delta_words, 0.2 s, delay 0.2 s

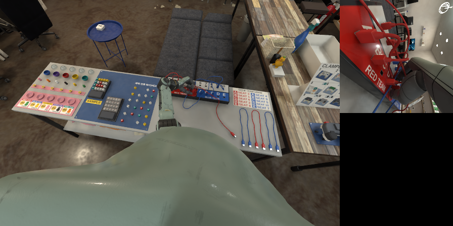R 161 819 619, 71 67 -21, 38 -11 92, 7, tips 20 37 149, 21 75 150, 8 53 86, -13 48 78. Base. Camera 876, 0 88 47, 100 0 0

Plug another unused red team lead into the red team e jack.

R right 6 up 18 near 3 tipnear 4 ccw 10 tipleft 3 open 2t500499500i500500500m500500503r500500502 B500500500
